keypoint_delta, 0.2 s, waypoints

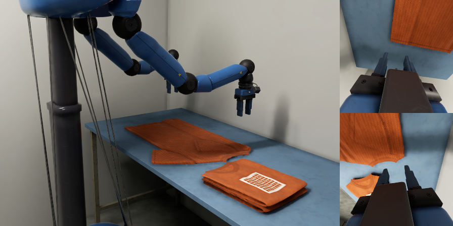R 367 432 1624, 1 100 1, 82 -2 57, 45. L 23 433 2145, 1 100 1, -83 1 -57, 45. Base. Camera 1435, 0 26 97, 100 -1 0

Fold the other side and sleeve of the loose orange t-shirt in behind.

R426510467504503504512497508 L457510467506502506506498506 B499500500
